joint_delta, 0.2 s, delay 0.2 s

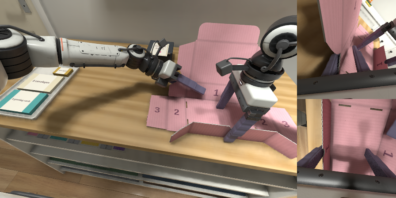R joints 118 41 -118 109 -71 76 -30, 423 -184 17, -3 0 -100, 100 1 -3, 114. L joints 92 23 -110 78 -15 34 -31, 530 -103 33, 1 -89 -45, -61 -36 70, 36. Torso joints 214. Base. Head 10 48. Camera 147 14 382, 66 12 -74, 17 -98 0

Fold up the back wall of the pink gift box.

R492497497491505503491501 L453538568551408483295499 B500500500 E499499
